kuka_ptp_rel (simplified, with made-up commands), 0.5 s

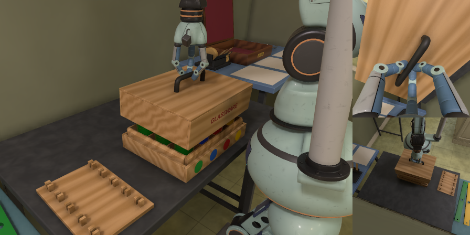R joints -3 -6 136 -1 44 15, 281 14 231, -2 0 -100, 98 -21 -2, 6, tips 0 -16 146, 5 6 142, -6 7 142. Torso joints 289. Base. Camera -26 707 482, 40 -79 -46, -89 -46 3

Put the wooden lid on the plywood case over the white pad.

PTP_REL {A1 0.12, A2 4.61, A3 2.42, A4 -0.06, A5 -7.02, A6 -0.03}
GRIP(3.3)
